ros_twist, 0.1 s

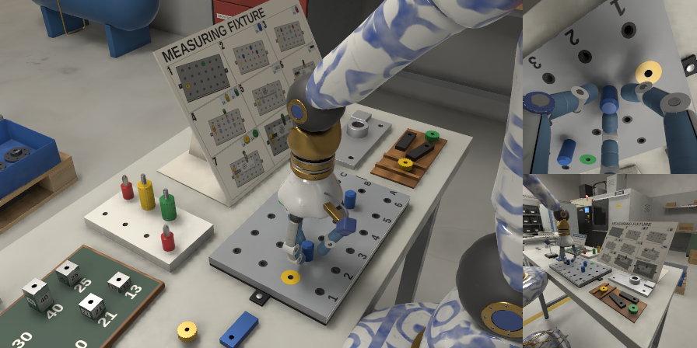R 332 -54 43, 0 0 -100, 87 49 0, 29, tips 0 -23 146, 20 11 146, -19 11 146. Base. Camera 85 442 593, 45 -67 -60, -83 -55 -1

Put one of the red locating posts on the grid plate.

twist: {linear: {x: 0.000, y: 0.000, z: 0.028}, angular: {x: 0.00, y: 0.00, z: 0.00}}
gripper: {position: 0.030}
thumb: {thumb_x: 0.000, thumb_y: 0.000, thumb_z: 0.000}
index: {index_x: 0.000, index_y: 0.000, index_z: 0.000}
middle: {middle_x: 0.000, middle_y: 0.000, middle_z: 0.000}
cmd_vel: {linear: {x: 0.000, y: 0.000}, angular: {z: 0.00}}
